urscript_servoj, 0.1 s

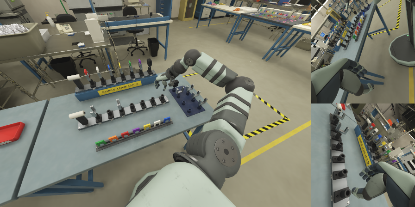R joints 110 84 86 105 68 -4 -85, 468 -404 150, 0 0 -100, 95 30 0, 35, tips 13 16 104, 18 63 105, 3 63 105, -10 63 102. L joints 157 26 -90 115 -65 -47 -100, 197 481 159, -8 9 -99, -61 79 12, 30, tips 13 -18 104, 17 -60 105, 3 -60 105, -11 -61 103. Torso joints 713. Base. Head -41 50. Camera 110 -51 602, 48 -42 -77, -66 -75 0
servoj([1.9198, 1.4714, 1.5036, 1.8258, 1.1865, -0.0627, -1.4771]) # right
rq_move(145) # right
set_thumb([0.013, 0.016, 0.104]) # right
set_index([0.018, 0.063, 0.105]) # right
set_middle([0.003, 0.063, 0.105]) # right
set_ring([-0.010, 0.063, 0.102]) # right
servoj([2.7404, 0.4596, -1.5622, 2.0097, -1.1324, -0.8240, -1.7458]) # left
rq_move(161) # left
set_thumb([0.013, -0.018, 0.104]) # left
set_index([0.017, -0.060, 0.105]) # left
set_middle([0.003, -0.060, 0.105]) # left
set_ring([-0.011, -0.061, 0.103]) # left
set_torso([0.713])
set_base([0.000, 0.000, 0.0000])
set_head([-0.7152, 0.8796])

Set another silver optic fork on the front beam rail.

servoj([1.9370, 1.5635, 1.4932, 1.8132, 1.2083, 0.0016, -1.4433]) # right
set_thumb([0.013, 0.015, 0.104]) # right
set_index([0.018, 0.062, 0.105]) # right
rq_move(162) # left
set_thumb([0.012, -0.018, 0.104]) # left
set_middle([0.003, -0.061, 0.106]) # left
set_ring([-0.011, -0.061, 0.102]) # left
set_base([0.000, 0.000, 0.0005])
